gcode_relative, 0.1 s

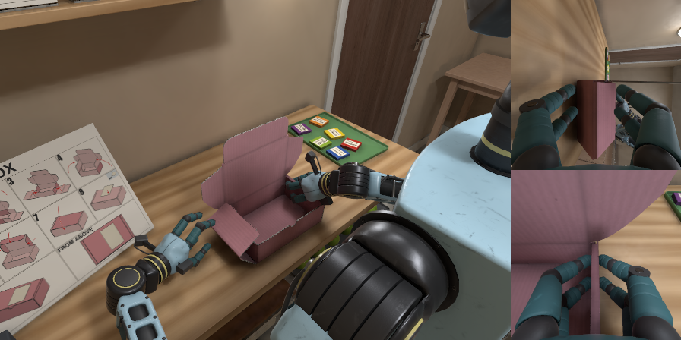R 464 -127 48, 79 -3 -62, -4 -100 0, 5, tips 19 -11 130, 19 10 131, -19 9 130, -19 -11 131. L 481 171 67, 31 -92 -23, -2 -25 97, 55, tips 19 36 131, 19 -36 131, -19 -36 131, -19 36 131. Base. Camera 7 426 659, 59 -52 -61, -66 -75 1

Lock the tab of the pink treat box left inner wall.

T1 G91 G1 X0.0 Y0.0 Z0.0 A0.0 B0.0 C0.0 S0.0
T2 G91 G1 X-0.3 Y-6.5 Z0.2 A-0.2 B-0.3 C1.4 S55.3
